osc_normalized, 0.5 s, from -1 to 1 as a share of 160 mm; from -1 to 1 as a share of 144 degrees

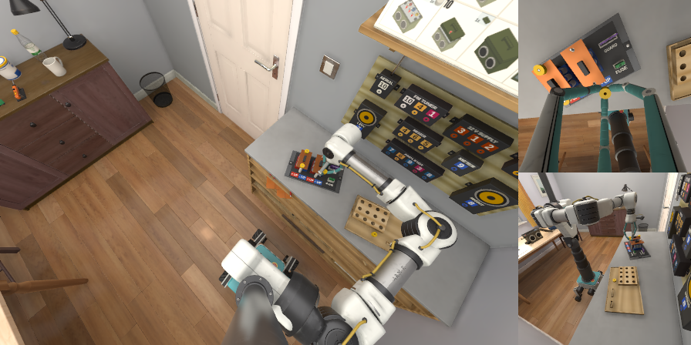R 567 46 131, 0 -2 -100, -64 -77 2, 18, tips 0 -14 199, 13 8 199, -15 8 199. Base. Camera 51 33 1045, 31 26 -92, 63 -77 0

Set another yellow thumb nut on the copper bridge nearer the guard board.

[0.021, 0.068, -0.076, 0.000, 0.000, 0.035, 0.97, 0.000, 0.000, 0.000, 0.000, 0.000, 0.000, 0.000, 0.000, 0.000, 0.000, 0.000, 0.000]
